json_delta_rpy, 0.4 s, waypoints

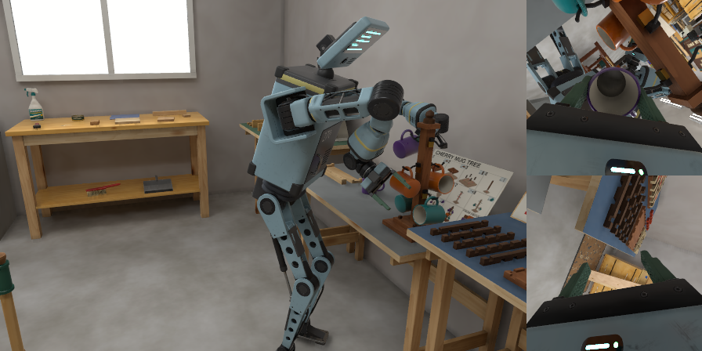R 413 -203 231, 81 -34 -48, 56 25 79, 90. L 408 188 331, -40 -84 -35, 41 -51 76, 78. Base. Camera 584 -1564 706, -43 85 -29, 89 45 0

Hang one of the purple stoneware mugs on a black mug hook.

{"right": {"position": {"x": -0.1, "y": 0.2, "z": 0.8}, "rotation": {"roll": 0.0, "pitch": -0.1, "yaw": 0.0}}, "left": {"position": {"x": 2.5, "y": -2.0, "z": -1.8}, "rotation": {"roll": -0.3, "pitch": 0.0, "yaw": 0.1}, "grip": 0.62}, "base": {"forward": 0.1, "left": -0.1, "turn_left": 0.0}}
